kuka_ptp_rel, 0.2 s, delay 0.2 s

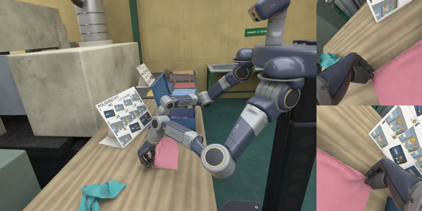R joints 23 50 -65 74 29 -78 39, 573 -104 23, -21 0 -98, 98 1 -21, 0, tips 14 37 125, 21 52 126, 3 51 127, -13 48 122, -28 50 109. L joints 29 54 -74 76 35 -75 42, 571 125 23, -20 -1 -98, -98 -1 20, 0, tips 15 -38 125, 22 -51 126, 4 -51 126, -13 -48 122, -28 -50 110. Torso joints 596. Base. Camera 363 849 603, 18 -92 -35, -98 -17 -8

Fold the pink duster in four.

R: GRIP(59.2)
R: SET_thumb({thumb_x 0.0, thumb_y -6.8, thumb_z -0.2})
R: SET_index({index_x -0.3, index_y 6.7, index_z -1.0})
R: SET_middle({middle_x 0.4, middle_y 3.5, middle_z -1.1})
R: SET_ring({ring_x 1.2, ring_y 1.6, ring_z -0.3})
R: SET_little({little_x 1.0, little_y 4.8, little_z -0.8})
L: GRIP(54.3)
L: SET_thumb({thumb_x 0.2, thumb_y 9.9, thumb_z 0.0})
L: SET_index({index_x -1.6, index_y -7.8, index_z -1.5})
L: SET_middle({middle_x 0.4, middle_y -5.5, middle_z -1.2})
L: SET_ring({ring_x 0.7, ring_y -0.4, ring_z -1.3})
L: SET_little({little_x 1.3, little_y -3.7, little_z -0.6})
